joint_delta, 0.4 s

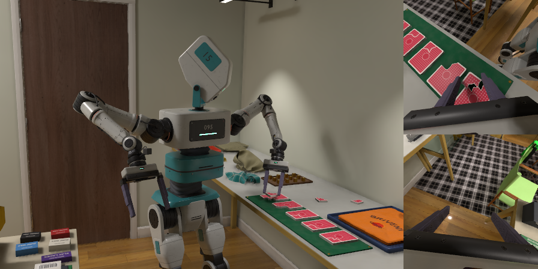R joints 31 120 -50 137 -110 32 46, 383 -420 165, 57 0 -82, 0 -100 -1, 128. L joints 43 118 -86 135 -66 28 -66, 240 345 58, 26 -43 -87, -85 -53 0, 64. Torso joints 386. Base. Camera 1537 -1007 664, -81 56 -17, 57 82 2

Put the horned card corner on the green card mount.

L489491487508481485492490 B500500500
